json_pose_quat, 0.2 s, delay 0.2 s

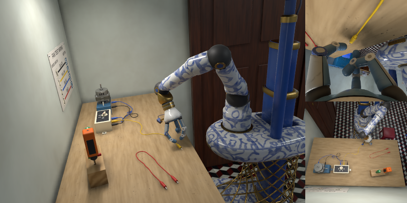R 382 89 44, -20 49 -85, -96 -25 9, 21, tips 0 -34 142, -18 -10 95, 1 0 140. Base. Camera 613 1056 664, -11 -91 -39, -98 16 -10
{"arm": {"position": [0.382, 0.089, 0.044], "rotation": [0.134, -0.754, 0.597, 0.241], "gripper": 0.021, "thumb": [0.000, -0.034, 0.142], "index": [-0.018, -0.010, 0.095], "middle": [0.001, 0.000, 0.140]}, "base": [0.000, 0.000, 0.000]}

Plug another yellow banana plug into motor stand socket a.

{"arm": {"position": [0.383, 0.089, 0.032], "rotation": [0.138, -0.752, 0.601, 0.235], "gripper": 0.020, "index": [-0.018, -0.010, 0.096]}}
